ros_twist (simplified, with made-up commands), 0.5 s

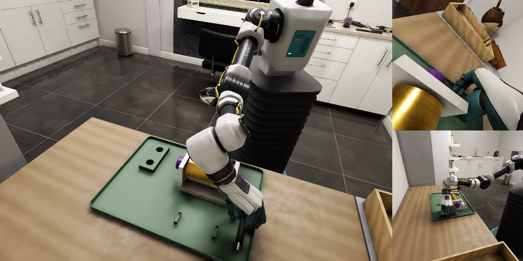R 657 -368 21, 16 1 -99, 48 87 9, 26, tips 15 26 124, 23 68 125, 6 68 126, -10 40 66, -21 39 59. Base. Camera 952 -566 538, -78 16 -61, 14 99 7

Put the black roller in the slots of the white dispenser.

twist: {linear: {x: 0.000, y: -0.001, z: -0.002}, angular: {x: 0.00, y: 0.00, z: 0.00}}
gripper: {position: 0.028}
thumb: {thumb_x: 0.002, thumb_y: -0.002, thumb_z: 0.001}
index: {index_x: 0.000, index_y: 0.000, index_z: 0.000}
middle: {middle_x: 0.000, middle_y: 0.000, middle_z: 0.000}
ring: {ring_x: 0.000, ring_y: 0.000, ring_z: 0.000}
little: {little_x: 0.000, little_y: 0.000, little_z: 0.000}
cmd_vel: {linear: {x: 0.000, y: 0.000}, angular: {z: 0.000}}
